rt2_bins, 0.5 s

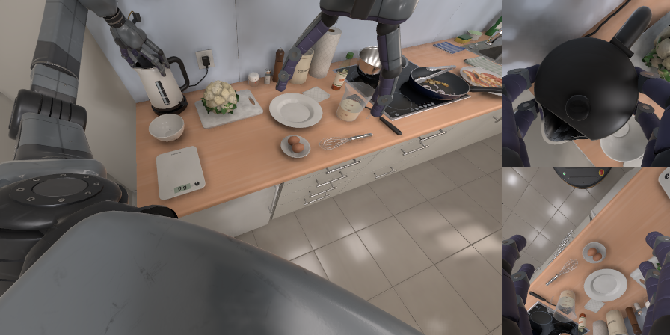R 454 26 415, 0 0 -100, 0 100 0, 151, tips 22 -87 176, 22 87 176, -22 87 176, -22 -87 176. L 644 747 217, 31 4 -95, 10 -99 0, 105, tips 22 63 176, 22 -62 176, -22 -63 176, -22 64 176. Camera 116 32 607, 50 23 -84, 42 -91 0

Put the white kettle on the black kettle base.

0 128 128 128 128 128 128 0 128 128 128 128 128 128 128 128 128 128 128 128 129 130 118 128 127 128 103 128 128 128 128 128 128 128 128 128 128 128 128
